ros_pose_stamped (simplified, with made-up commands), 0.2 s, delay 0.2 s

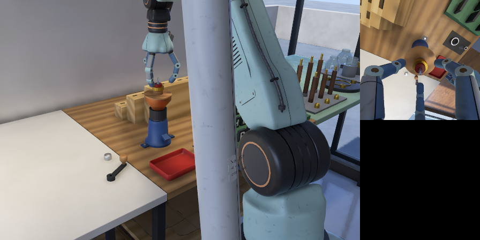R 516 -131 229, 0 0 -100, -100 4 0, 68, tips 0 -42 147, 36 21 146, -36 21 147. Base. Camera -306 468 552, 69 -59 -42, -64 -77 3
pose: {position: {x: 0.5156, y: -0.1309, z: 0.2286}, orientation: {x: 0.692, y: -0.721, z: -0.001, w: 0.001}}
gripper: {position: 0.0680}
thumb: {thumb_x: 0.0000, thumb_y: -0.0420, thumb_z: 0.1466}
index: {index_x: 0.0362, index_y: 0.0212, index_z: 0.1464}
middle: {middle_x: -0.0362, middle_y: 0.0213, middle_z: 0.1466}
base: {forward: 0.0000, left: 0.0000, turn_left: 0.000}

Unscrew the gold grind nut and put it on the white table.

pose: {position: {x: 0.5156, y: -0.1310, z: 0.2048}, orientation: {x: 0.693, y: -0.721, z: -0.001, w: 0.001}}
gripper: {position: 0.0532}
thumb: {thumb_x: 0.0000, thumb_y: -0.0334, thumb_z: 0.1467}
index: {index_x: 0.0297, index_y: 0.0174, index_z: 0.1465}
middle: {middle_x: -0.0298, middle_y: 0.0165, middle_z: 0.1467}
